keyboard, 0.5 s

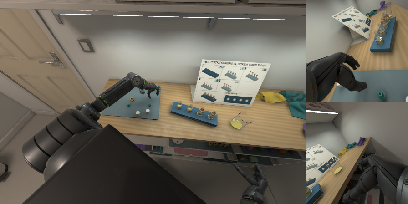R 431 554 57, 1 34 94, 100 1 -2, 81, tips 13 -10 103, 18 89 104, 4 90 105, -11 90 102, -24 88 86. L 5 539 477, 14 99 -7, -86 8 -50, 44, tips 13 -11 105, 20 -67 106, 5 -67 105, -8 -34 56, -18 -33 50. Base. Head 36 52. Camera 1473, 0 79 61, 100 0 0

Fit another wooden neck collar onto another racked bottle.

L> a120 f17 w15 i2 q11 j6
